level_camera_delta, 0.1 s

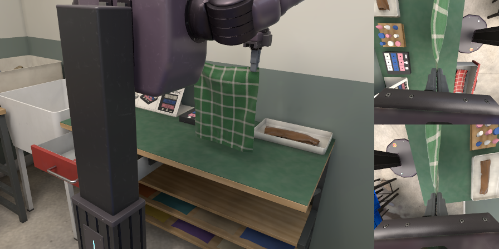R 236 211 1039, 0 100 0, 58 0 81, 2. L 38 212 1184, 0 100 0, -59 0 -81, 2. Base. Camera 1404, 1 38 92, 100 -2 0

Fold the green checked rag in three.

R500500500500500500498 L500500500500500500498 B500500500
